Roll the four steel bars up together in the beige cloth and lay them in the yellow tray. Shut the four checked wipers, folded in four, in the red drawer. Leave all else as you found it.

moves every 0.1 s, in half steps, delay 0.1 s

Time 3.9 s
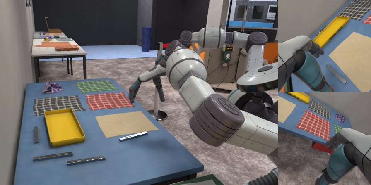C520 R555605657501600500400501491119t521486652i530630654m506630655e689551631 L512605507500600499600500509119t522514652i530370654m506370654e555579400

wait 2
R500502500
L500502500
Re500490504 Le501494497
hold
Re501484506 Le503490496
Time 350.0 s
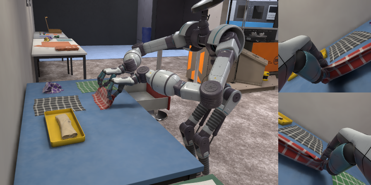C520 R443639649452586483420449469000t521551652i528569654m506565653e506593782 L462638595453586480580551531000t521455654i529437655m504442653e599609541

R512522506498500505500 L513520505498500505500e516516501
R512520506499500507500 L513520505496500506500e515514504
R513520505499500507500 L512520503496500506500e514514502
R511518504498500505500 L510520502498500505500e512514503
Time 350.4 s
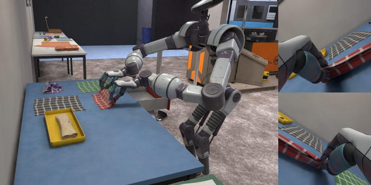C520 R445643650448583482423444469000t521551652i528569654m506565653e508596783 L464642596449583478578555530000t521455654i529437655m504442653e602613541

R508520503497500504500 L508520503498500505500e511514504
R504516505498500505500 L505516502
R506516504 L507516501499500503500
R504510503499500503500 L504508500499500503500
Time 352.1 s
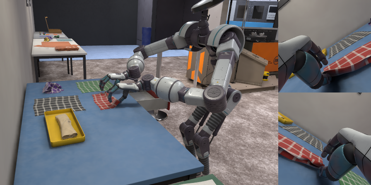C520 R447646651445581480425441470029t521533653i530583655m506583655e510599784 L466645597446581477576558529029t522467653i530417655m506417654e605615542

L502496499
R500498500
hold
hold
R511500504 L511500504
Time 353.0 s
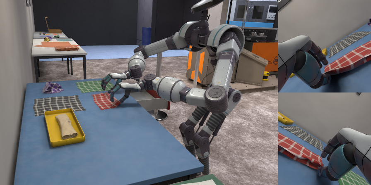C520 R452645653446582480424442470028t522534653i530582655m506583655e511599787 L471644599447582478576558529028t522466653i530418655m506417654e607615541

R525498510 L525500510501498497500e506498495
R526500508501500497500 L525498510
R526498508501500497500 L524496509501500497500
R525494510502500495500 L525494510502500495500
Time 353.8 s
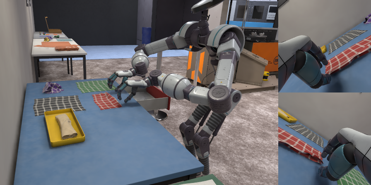C520 R463642657452586483420449469028t522534653i530582655m506583655e512596791 L482641603454586480580551531028t522466653i530418655m506417654e610613539

R524482509505500487500e494476505 L522482509505500487500
R516490506 L514488507
hold
L500500500
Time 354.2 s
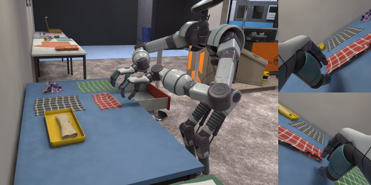C520 R467639659458590485416456468028t522534653i530582655m506583655e511593792 L486639605460590482584544533028t522466653i530418655m506417654e609611537

hold
hold
hold
R496496497504486498500t500496500i500504500m500503500 L489498496500514496500t500504500i500496500m500496500
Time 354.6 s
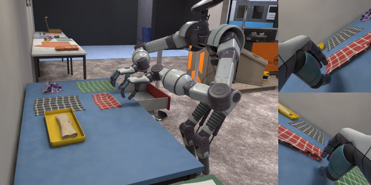C520 R467639659458590486416456468028t522534653i530582655m506583655e511593792 L486638605460590482584544533028t522466653i530418655m506417654e609611537

R491494495506472495500t500493500i500507500m500507500 L478494491498528492500t500508500i500493500m500493500
R487492495508468494500t500490500i500510500m500510500 L474490488498532490500t500511500i500490500m500490500
R488492494508468494500t500489500i500511500m500511500 L475494490499532489500t500511500i500489500m500490500
R489492496508468494500t500489500i500511500m500511500e500456522 L475494490500534491500t500511500i500489500m500489500
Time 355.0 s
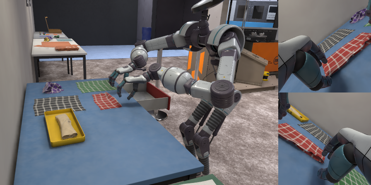C520 R465638658466592483425462445052t521522653i530594655m506594655e512586796 L481637603464593490592537510052t521478653i530405655m506405654e610603533

R489490496506466495500t500492500e498454519 L475492490500534491500
R488490494506466495500i500504500e498456514 L477492489500534491500e496448478
R488492494506466493500 L475492490500534491500e493446481
R488490494506468493500 L474492488498534492500e489446485
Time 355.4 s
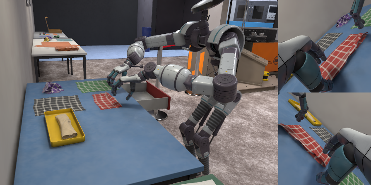C520 R464637656473594481438468428063t521516653i530600655m506600655e511577799 L476636601468595497594532489063t521484653i530400655m506399654e609592528

R488492494507468492500 L474494488500532491500
R488492494508468494500 L475492490499532489500
R488490494508468494500 L473492491499534489500
R488492494507466492500 L473492491500534491500
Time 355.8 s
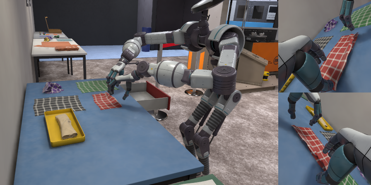C520 R462636655481597482455475414063t521516653i530600655m506600655e508567798 L471635599475597502591524466064t521484653i530400655m506399654e604582527

R488492493506466493500 L474492488500532491500
R488492493506468495500e479444475 L474494488499532489500
R488490493508468494500e479456470 L473494491499532489500
R488490493508468494500e482478471 L473494491498532490500
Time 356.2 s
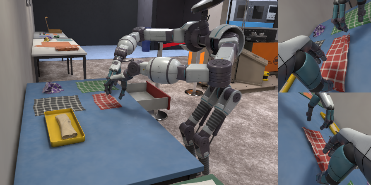C520 R460634654489598483477481404063t521516653i530600655m506600655e504556793 L466634597483598507582518445064t521484653i530400655m506399654e597575528

R489494490508468494500e483500468 L471492494498532490500
R492500479509468496500e478510457 L465500506496532491500
R496506464510468498500 L457506516495532494500
R501514455512468501500 L452516525492532493500
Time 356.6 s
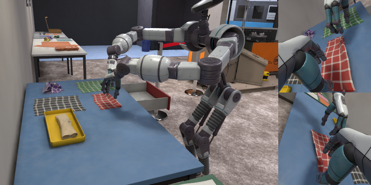C520 R459634650496599488501488401063t521516653i530600655m506600655e499558784 L459633598491599507567512426064t521484653i530400655m506399654e584576535

R500516449510470502500 L448516527490532494500
R502516448510470502500 L448516531491532495500
R503516450511468504500e472508422 L448516531491530495500e419496572
R505514449511470504500e477504423 L451516532491528495500
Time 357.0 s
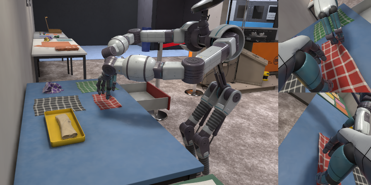C520 R459638639496600495524496403063t521516653i530600655m506600655e494561768 L448637604496600503547505412064t521484653i530400655m506399654e567578549

R505516449508474503500e481506427 L455516530491526495500
R508522456505484502500 L469522532494516496500
R510526464 L481526534
R511526468 L487526533
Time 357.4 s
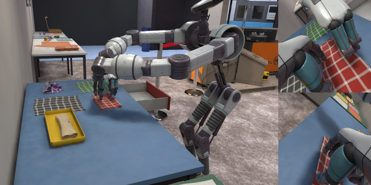C520 R461643629495600498537500407063t521516653i530600655m506600655e491563755 L440642611499600500536500407064t521484653i530400655m506399654e555578563

R513524472500502500500 L490522531
R509514482 L494514520
hold
L500500500
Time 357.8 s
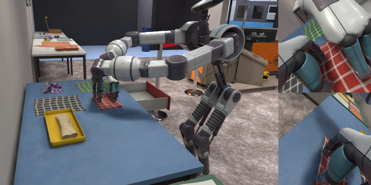C520 R462645626495600498536500407063t521516653i530600655m506600655e490565752 L439645615499600499536500407064t521484653i530400655m506399654e553580566

R500500500
hold
R495504498 L500506500
R488508497501500497500 L502510499
